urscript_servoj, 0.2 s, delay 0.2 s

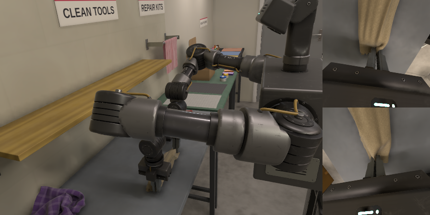R joints 100 21 -120 111 -57 -2 -94, 479 -142 15, 4 9 -100, 100 1 4, 3. L joints 102 17 -123 114 -54 -4 -86, 464 124 15, 6 -9 -99, -100 -2 -6, 6. Torso joints 735. Base. Camera 128 759 637, 38 -84 -38, -92 -38 -8
servoj([1.7406, 0.3705, -2.0874, 1.9294, -0.9986, -0.0378, -1.6383]) # right
rq_move(249) # right
servoj([1.7828, 0.3012, -2.1515, 1.9885, -0.9353, -0.0737, -1.5074]) # left
rq_move(242) # left
set_torso([0.735])
set_base([0.000, 0.000, 0.0000])

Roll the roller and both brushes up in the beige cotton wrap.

servoj([1.7552, 0.3677, -2.0799, 1.9167, -1.0136, 0.0107, -1.6417]) # right
rq_move(254) # right
servoj([1.7970, 0.3039, -2.1415, 1.9687, -0.9436, -0.0101, -1.5251]) # left
rq_move(249) # left
set_base([0.000, 0.000, 0.0002])
